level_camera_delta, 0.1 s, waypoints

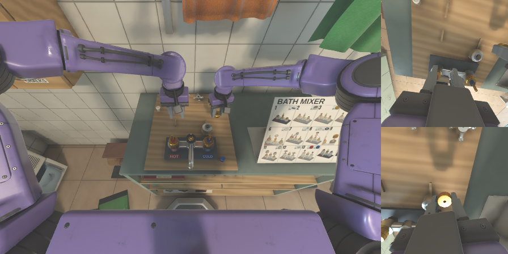R 128 539 423, 0 100 1, 97 0 25, 33. L -54 449 349, 1 100 -1, 100 0 2, 34. Base. Head 0 57. Camera 628, 0 84 54, 100 0 0

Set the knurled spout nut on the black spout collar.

R454461448499475500487 L456537556500500500501 B500500499
